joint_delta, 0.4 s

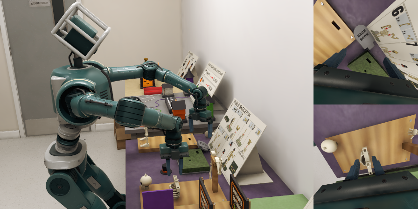R joints 101 55 -124 114 -94 65 -32, 399 -254 98, 0 0 -100, 100 0 0, 36. L joints 92 15 -116 57 -74 70 -102, 586 128 105, 0 0 -100, 62 -78 0, 110. Torso joints 382. Base. Camera 250 -1497 775, 7 95 -30, 99 -9 -5

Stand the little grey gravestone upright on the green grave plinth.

L472501513459488500295500 B500500500
